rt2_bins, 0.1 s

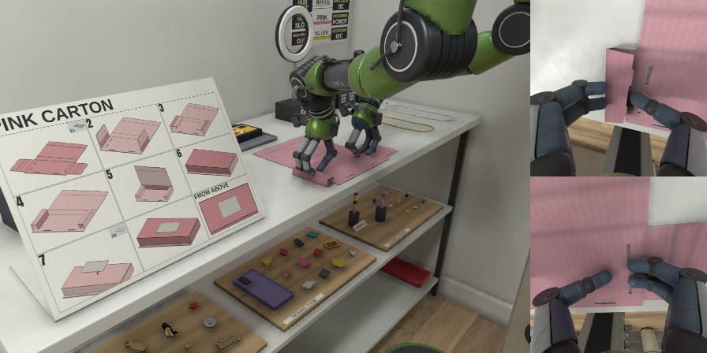R 405 -176 -1, 2 3 -100, -6 -100 -3, 18, tips 0 -17 126, 12 19 127, -12 19 127. L 415 37 16, 2 20 -98, -6 -98 -20, 28, tips 0 24 130, 12 -22 130, -12 -21 130. Base. Camera -123 840 429, 60 -69 -40, -76 -65 0

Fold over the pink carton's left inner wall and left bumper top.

0 128 127 128 128 128 128 221 128 128 128 128 128 128 128 128 128 129 133 130 125 128 128 216 128 128 128 128 128 128 128 128 128 128 128 128
